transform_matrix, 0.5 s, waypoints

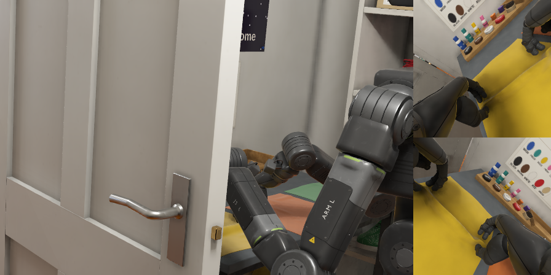R 396 25 14, 0 0 -100, 100 4 0, 20, tips 16 34 122, 24 71 125, 6 66 123, -10 40 60, -21 40 54. L 425 220 15, 0 0 -100, -97 24 0, 17, tips 16 -35 122, 24 -69 125, 6 -65 124, -9 -40 59, -21 -39 54. Base. Camera -416 1380 537, 57 -80 -20, -80 -59 8
right matrix: -0.038 0.999 0.003 0.396 0.999 0.038 0.003 0.025 0.003 0.003 -1.000 0.014; gripper: 0.020; thumb: 0.016 0.034 0.122; index: 0.024 0.071 0.125; middle: 0.006 0.066 0.123; ring: -0.010 0.040 0.060; little: -0.021 0.040 0.054
left matrix: -0.240 -0.971 0.005 0.425 -0.971 0.240 -0.001 0.220 0.000 -0.005 -1.000 0.015; gripper: 0.017; thumb: 0.016 -0.035 0.122; index: 0.024 -0.069 0.125; middle: 0.006 -0.065 0.124; ring: -0.009 -0.040 0.059; little: -0.021 -0.039 0.054
base: 0.000 0.000 0.000

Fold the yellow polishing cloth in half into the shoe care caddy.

right matrix: -0.040 0.999 -0.007 0.394 0.999 0.040 -0.002 0.025 -0.001 -0.007 -1.000 0.011; gripper: 0.012; thumb: 0.016 0.037 0.122; index: 0.023 0.063 0.124; middle: 0.006 0.064 0.123; ring: -0.011 0.042 0.056; little: -0.021 0.041 0.052
left matrix: -0.241 -0.971 -0.005 0.423 -0.971 0.241 0.002 0.221 -0.001 0.005 -1.000 0.011; thumb: 0.015 -0.032 0.123; index: 0.024 -0.064 0.125; middle: 0.006 -0.064 0.125; ring: -0.010 -0.043 0.058; little: -0.021 -0.040 0.054
